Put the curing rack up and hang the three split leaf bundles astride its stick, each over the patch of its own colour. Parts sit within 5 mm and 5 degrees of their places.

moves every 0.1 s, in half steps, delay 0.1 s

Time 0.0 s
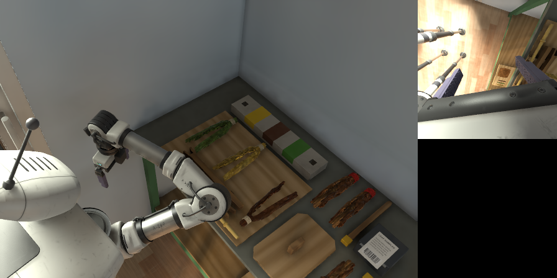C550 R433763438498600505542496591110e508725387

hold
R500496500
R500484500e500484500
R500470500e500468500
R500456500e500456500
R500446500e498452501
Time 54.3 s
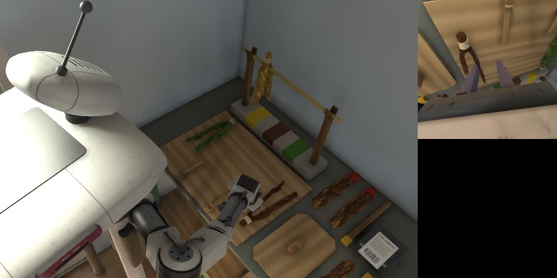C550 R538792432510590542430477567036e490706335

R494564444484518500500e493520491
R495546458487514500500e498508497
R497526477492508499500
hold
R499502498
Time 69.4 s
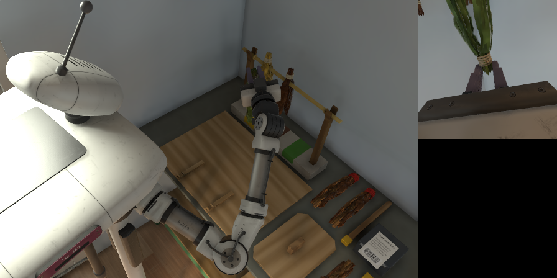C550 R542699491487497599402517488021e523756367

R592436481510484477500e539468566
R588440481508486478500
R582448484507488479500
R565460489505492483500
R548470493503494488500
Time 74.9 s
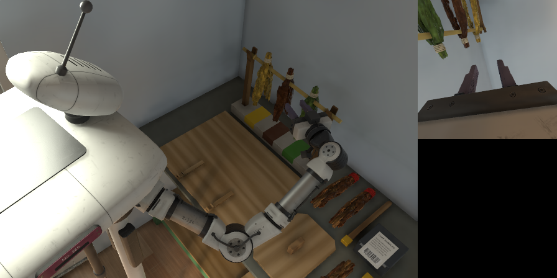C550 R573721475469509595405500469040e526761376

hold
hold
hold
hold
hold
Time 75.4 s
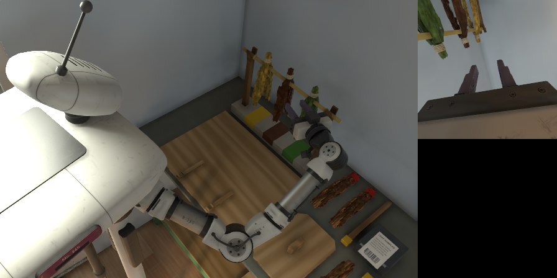C550 R573721475469509595405500469040e526761376

done
